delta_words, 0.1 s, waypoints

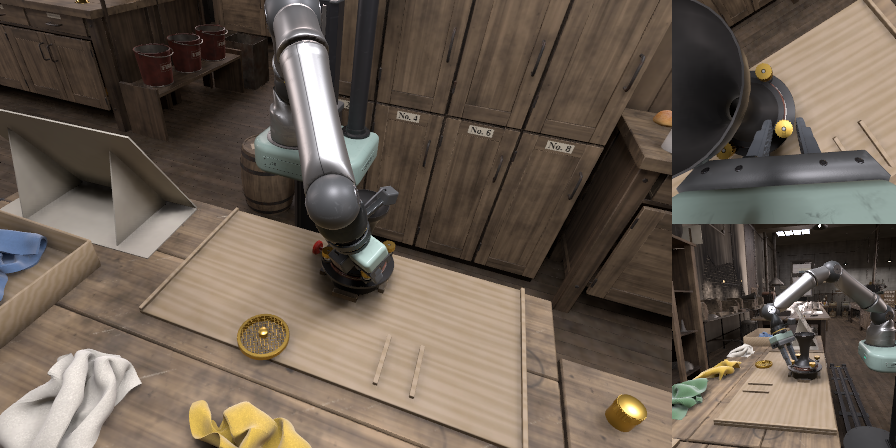R 92 520 523, 34 89 31, 67 0 -74, 34. Camera 610, 4 62 78, 100 -6 0

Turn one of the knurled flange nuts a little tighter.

R left 3 up 8 near 3 tipaway 0
